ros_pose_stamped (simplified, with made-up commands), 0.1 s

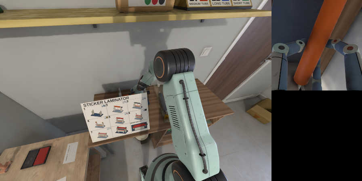R 600 41 64, 38 18 -91, 92 -17 35, 37, tips 0 -27 147, 21 14 146, -22 13 147. Base. Camera 46 188 715, 67 -19 -72, -27 -96 0
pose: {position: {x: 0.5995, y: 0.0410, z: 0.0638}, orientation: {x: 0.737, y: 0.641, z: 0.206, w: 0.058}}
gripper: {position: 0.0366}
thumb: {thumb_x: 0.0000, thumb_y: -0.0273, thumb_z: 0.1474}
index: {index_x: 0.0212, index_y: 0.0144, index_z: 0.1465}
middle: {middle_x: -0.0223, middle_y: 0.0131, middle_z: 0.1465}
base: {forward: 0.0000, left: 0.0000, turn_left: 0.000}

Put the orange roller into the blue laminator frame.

pose: {position: {x: 0.5997, y: 0.0414, z: 0.0572}, orientation: {x: 0.736, y: 0.646, z: 0.189, w: 0.074}}
gripper: {position: 0.0220}
thumb: {thumb_x: 0.0000, thumb_y: -0.0017, thumb_z: 0.1356}
index: {index_x: 0.0185, index_y: -0.0008, index_z: 0.1437}
middle: {middle_x: -0.0201, middle_y: 0.0013, middle_z: 0.1445}
base: {forward: -0.0001, left: -0.0001, turn_left: 0.000}
